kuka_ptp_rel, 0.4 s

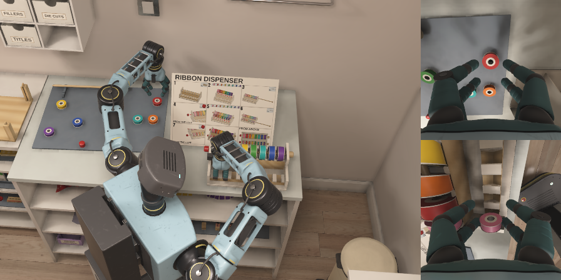R joints 116 -9 -113 83 -66 59 33, 417 152 75, 13 16 -98, -62 -75 -21, 50, tips 19 -33 131, 19 33 131, -19 27 132, -19 -27 132. L joints 111 75 -114 53 -84 91 -63, 432 644 84, 0 0 -100, 77 -64 0, 39, tips 19 27 131, 19 -27 131, -19 -27 131, -19 27 131. Torso joints 569. Base. Camera -261 -671 1544, 38 51 -77, 81 -58 2

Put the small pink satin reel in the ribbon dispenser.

R: PTP_REL {A1 -2.10, A2 -1.45, A3 -1.57, A4 -1.47, A5 -1.18, A6 -1.56, A7 0.12}
R: GRIP(50.4)
L: PTP_REL {A1 -5.14, A2 0.68, A3 -0.55, A4 1.13, A5 2.12, A6 -5.42, A7 0.32}
